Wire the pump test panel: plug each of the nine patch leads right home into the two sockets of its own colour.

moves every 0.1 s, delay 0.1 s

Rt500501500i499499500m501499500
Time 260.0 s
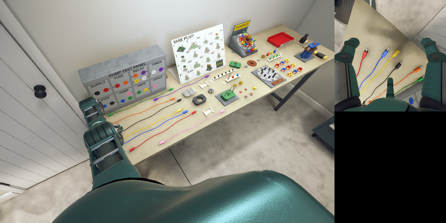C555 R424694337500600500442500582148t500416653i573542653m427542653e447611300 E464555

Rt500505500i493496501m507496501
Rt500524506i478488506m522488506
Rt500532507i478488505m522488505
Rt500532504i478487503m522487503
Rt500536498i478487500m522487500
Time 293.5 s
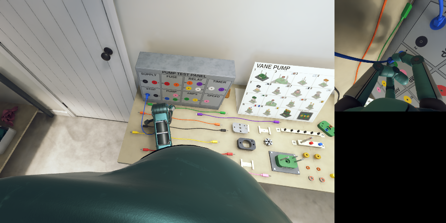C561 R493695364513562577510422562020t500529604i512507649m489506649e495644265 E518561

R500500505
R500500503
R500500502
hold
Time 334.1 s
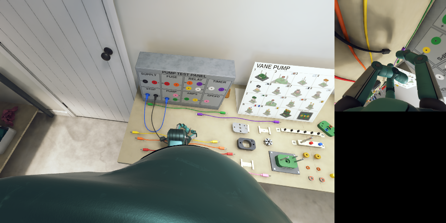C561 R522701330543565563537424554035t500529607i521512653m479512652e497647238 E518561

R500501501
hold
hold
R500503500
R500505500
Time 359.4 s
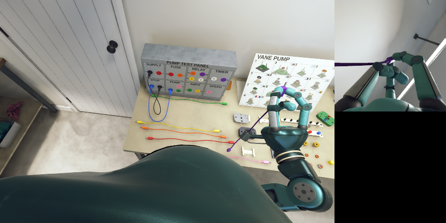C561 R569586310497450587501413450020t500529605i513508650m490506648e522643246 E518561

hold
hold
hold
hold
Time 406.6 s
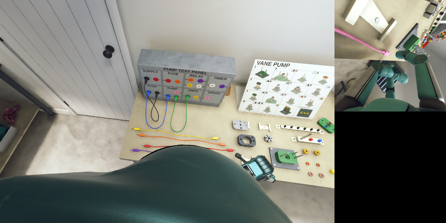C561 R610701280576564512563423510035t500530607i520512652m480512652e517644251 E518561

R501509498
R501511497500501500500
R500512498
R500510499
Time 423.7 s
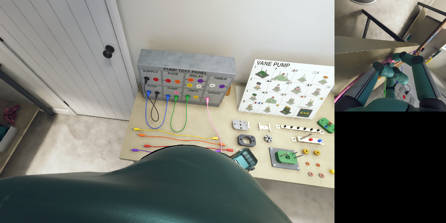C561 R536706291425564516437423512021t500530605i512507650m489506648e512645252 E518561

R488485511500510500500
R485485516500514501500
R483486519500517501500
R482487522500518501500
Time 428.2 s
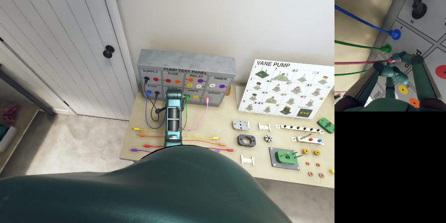C561 R508684374513563577510422562020t500530606i512507649m490506648e499641275 E518561

R501500509
R502501509
R502500510
R502499512
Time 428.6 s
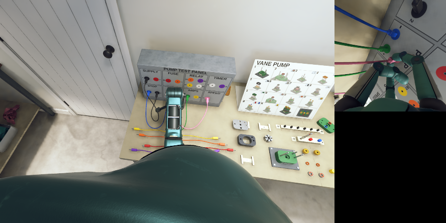C561 R508684376513563577510422562021t500530605i512507649m490506647e499640278 E518561

R502499514
R502500515
R502500514t500500501
R502500516
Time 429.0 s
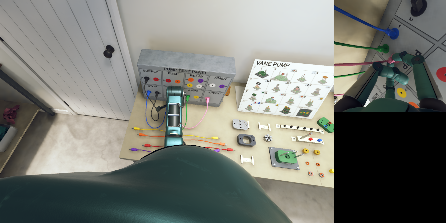C560 R508684378513563576510423562021t500530605i512507648m490506647e499640280 E518561

R500501503500500500500
Rt500499499
Rt500499498
hold
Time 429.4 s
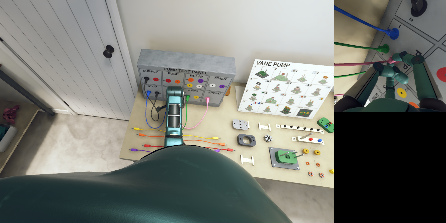C561 R508684377513563576510423563020t500529606i512507648m490506647e499640278 E518561

hold
hold
R500500500501501500500
R500500497
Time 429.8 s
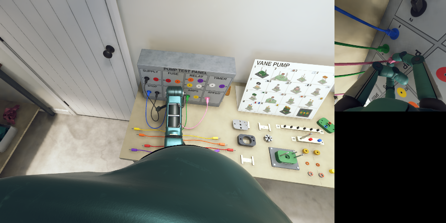C561 R508684377513563576510423562020t500529604i512507649m490506647e499640279 E518561

R500500497500500500500
hold
hold
hold
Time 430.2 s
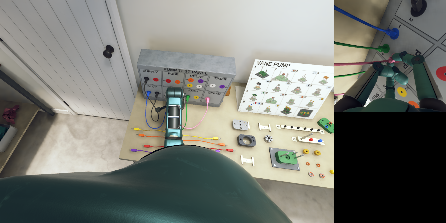C561 R508684376513563577510422562020t500529604i513507649m490506648e499640277 E518561

Ri499499497m500500497
Ri509505498m491505498
hold
Rt500500501i509505498m491505498
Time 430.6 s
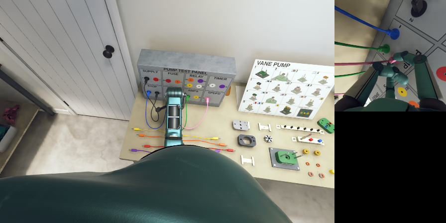C561 R508684376513563577510422562026t500529604i517510647m486508646e499640277 E518561

Ri506503502m492505503
Rt500501502i501501504m497502505
Ri497498503m502499503
Ri497498503m503499503
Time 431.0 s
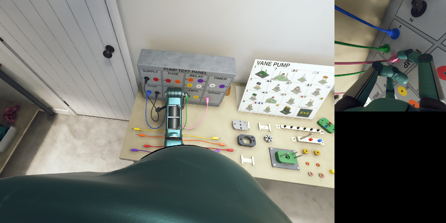C561 R508684376513563577510422562038t500529606i523513650m478513649e499640277 E518561

Ri498499502m501499503
hold
hold
hold
R500498497
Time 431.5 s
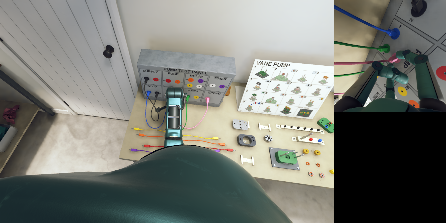C561 R508684376513563577510422562035t500530607i521512652m479512652e499640277 E518561

R500495493
R502490485500502500500
R505487477500504500500
R511483468500507500500
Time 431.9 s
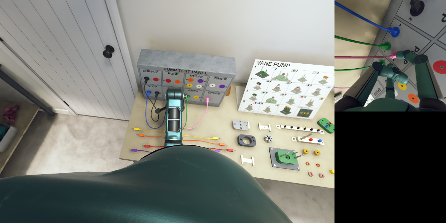C561 R508681371515563576511422562035t500530607i521512652m479512652e499641274 E518561

R516482462500510500500
R521484459500513500500
R524490459500516500500
R526499461500517500500
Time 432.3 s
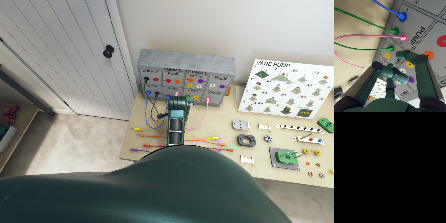C561 R516675356526563573521422559035t500530607i521512652m479512652e499645263 E518561

R526507464499518500500
R526516468499519500500
R527521471499519500500
R530524474500519500500
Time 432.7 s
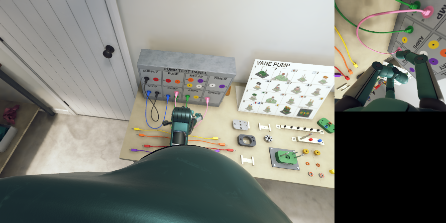C561 R527678341543564564536423553035t500530607i521512652m479512652e499647252 E518561

R532523478500520500500
R534523481500520501500
R536522483499520501500
R536522483499519500500
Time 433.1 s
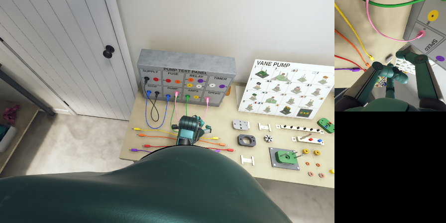C561 R541688331559564549550423541035t500530607i521512652m479512652e498647247 E518561

R534522484500517500500
R529521485500514500500
R522518488500511500500
R513515492500508499500
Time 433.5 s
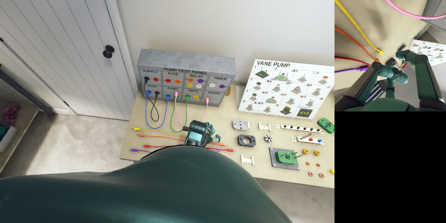C561 R554697324568565534558424529035t500530607i521512652m479512652e499647248 E518561

R507511496
R502507499500501500500
R501504500
hold
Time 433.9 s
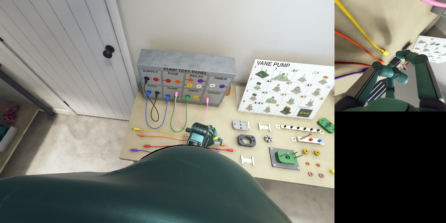C561 R557701322570564531559423526035t500530607i521512652m479512652e500647249 E518561

R500501500
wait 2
R499502500
R499505500
R500508500500501500500
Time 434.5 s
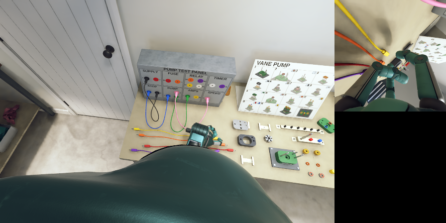C561 R557702322570564531559423526035t500530607i521512652m479512652e500647249 E518561

R500511499
R500512500
R499511500
R500507501
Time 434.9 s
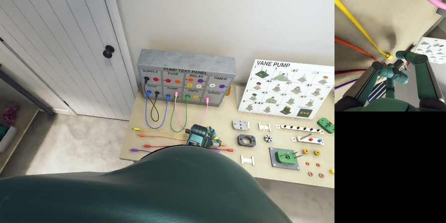C561 R557706322571564530559423525035t500530607i521512652m479512652e500647250 E518561

R500505500
hold
hold
hold
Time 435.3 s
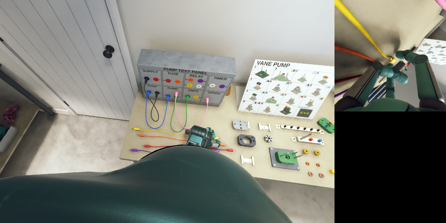C561 R557708322571564530559423525035t500530607i521512652m479512652e500647250 E518561

Ri489494499m511494499
Ri482490491m518490491
Ri482490490m518489490
Ri482490488m518490488
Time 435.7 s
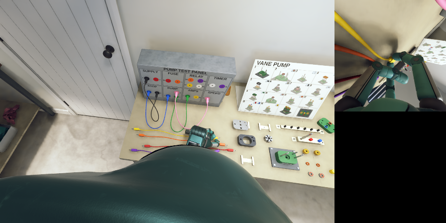C561 R557708322570564530559423525022t500530607i512507649m487507650e500647250 E518561

Ri483490488m517490488
Ri483490488
hold
Rm518490488
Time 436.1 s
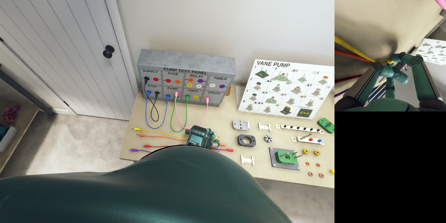C561 R557708322570564530559423525021t500530607i510506648m487507650e500647250 E518561

Rt500499499
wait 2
R500497500
R499492501500499500500
R496485503500497499500
R492479505501494497500
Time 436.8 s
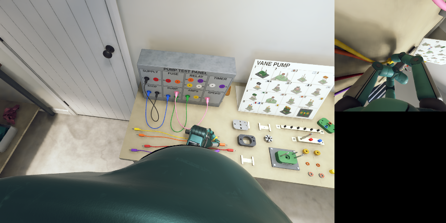C561 R557707323570564530559423525020t500529606i510506648m487507650e500647250 E518561

R487474508502490496500
R484471511503487496500
R483471513503484495500
R483474513503482495500
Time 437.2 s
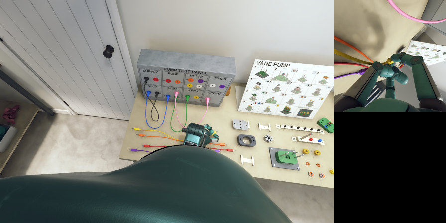C561 R552697326568560541552420531020t500529606i510506648m487507650e498647246 E518561

R485477513503482496500
R487480512504482496500
R490483512504482497500
R491486511503482498500
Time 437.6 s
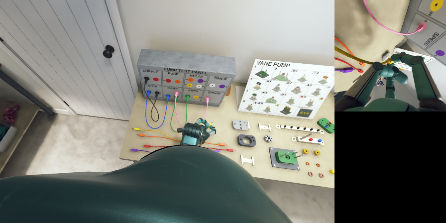C561 R545687332559554560538416538020t500529606i510506648m487507650e497647242 E518561

R491488514503481498500
R491491517502481498500
R491495521501482499500
R491500525500482500500
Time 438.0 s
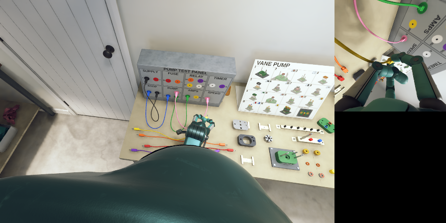C561 R541681338542550576524413543020t500529606i510506648m487507650e497647242 E518561

R490506530497483501500
R490511534495485502500
R491514536493487502500
R492516535492490502500
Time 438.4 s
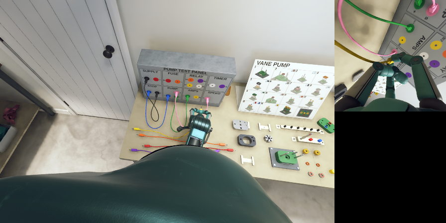C561 R536683351523553582514415551020t500529606i510506648m487507650e501647252 E518561

R494514530492493502500
R496511523494496501500
R499505516
R501502510499500500500
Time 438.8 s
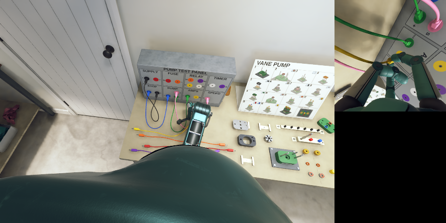C561 R534689363512561578510421560020t500529606i510506648m487507650e506644266 E518561

R501500506
R500500503
hold
hold
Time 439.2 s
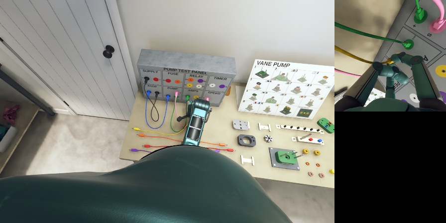C561 R534690366512562578509421561020t500529606i510506648m487507650e507642270 E518561

hold
R500500501
R500500502501499500500
R501500504
R501500504
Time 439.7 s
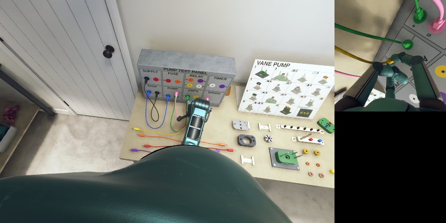C561 R534690367512561578509421560020t500529606i510506648m487507650e507642270 E518561

R501500505501500500500
R500500505
R500500505
R501500506
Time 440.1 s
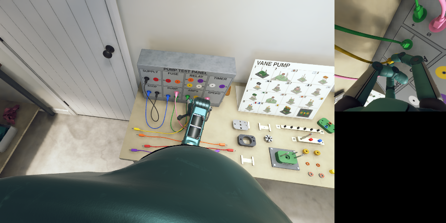C561 R534690369512560579509420560020t500529606i510506648m487507650e507642271 E518561

R501500506
R501499506
R501499506
R501499507
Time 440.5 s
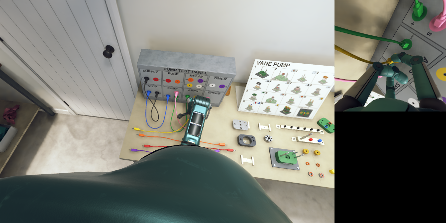C561 R535690371512561579509420560020t500529606i510506647m487507650e508641274 E518561

R501500508
R501500509
R501500510
R502499511
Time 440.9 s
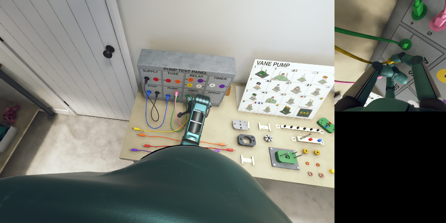C561 R535690373512561578509421560020t500529606i509505647m487507650e508640276 E518561

R502500512
R502500512
R502499514t500500499
R503499516
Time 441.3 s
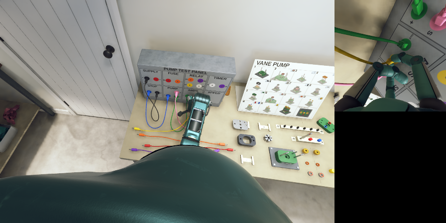C560 R535690375512561578509421560020t500529606i509505647m487508649e509640279 E518561

R501502503500500500500t500500499
hold
hold
Rt500500501
